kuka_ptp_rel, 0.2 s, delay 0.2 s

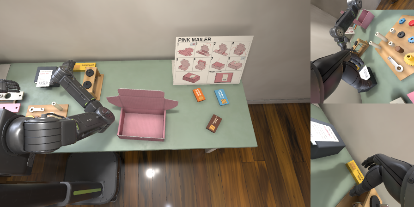R joints 22 20 -42 103 4 -65 26, 535 -68 120, 19 -6 -98, 93 34 16, 74, tips 13 -4 105, 17 82 105, 4 82 106, -11 82 102, -23 83 89. L joints 54 78 -81 132 75 -34 -40, 379 191 191, 31 0 -95, -9 100 -2, 50, tips 12 -8 105, 17 -71 105, 3 -71 106, -10 -71 102, -23 -72 92. Torso joints 895. Base. Camera -64 -539 1042, 39 -1 -92, -2 -100 0

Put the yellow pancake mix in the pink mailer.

R: PTP_REL {A1 4.45, A2 -4.14, A3 1.45, A4 -12.66, A5 -0.32, A6 3.13, A7 3.07}
R: GRIP(74.2)
L: PTP_REL {A1 -0.01, A2 0.05, A3 0.00, A4 0.10, A5 -0.10, A6 0.01, A7 0.09}
L: GRIP(50.2)
